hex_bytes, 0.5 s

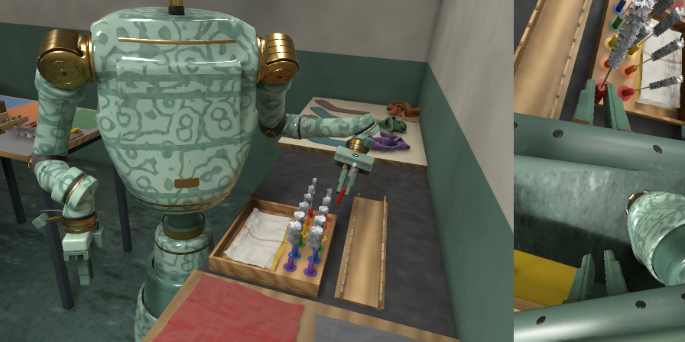R -352 600 671, 2 99 -13, -18 13 97, 15. L 275 518 977, -33 72 -61, -94 -19 28, 13. Base. Camera 646, 2 43 90, 100 -5 0

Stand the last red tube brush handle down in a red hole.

800800800800800800DD485E8F38B17A597CA81EAC800800800
